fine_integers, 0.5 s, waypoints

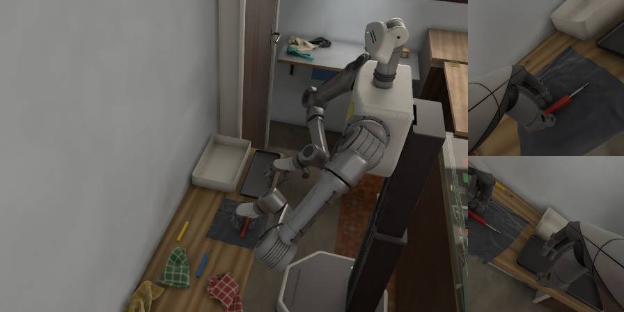R 368 -74 82, 17 0 -99, 99 0 17, 34, tips 15 26 134, 25 76 135, 7 76 135, -11 76 131. L 440 141 23, 0 0 -100, -100 6 0, 24, tips 15 -31 134, 25 -71 135, 7 -71 135, -11 -72 131. Base. Camera 178 1222 1371, 21 -72 -66, -96 -29 1
36784,-7400,8218,21304,21339,1882,3374,1451,2580,13397,2500,7552,13529,665,7597,13515,-1129,7623,13105,43995,14127,2340,-21509,22895,65,2426,1524,-3050,13430,2518,-7088,13526,688,-7105,13487,-1105,-7178,13146,0,0,0

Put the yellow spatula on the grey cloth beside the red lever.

36766,-7378,8232,21303,21339,1882,3395,1436,2590,13396,2503,7547,13509,668,7613,13520,-1127,7624,13102,45561,14919,5565,-21697,22744,60,2730,1530,-2888,13432,2518,-7242,13527,688,-7258,13488,-1182,-7330,13146,-1,1,3
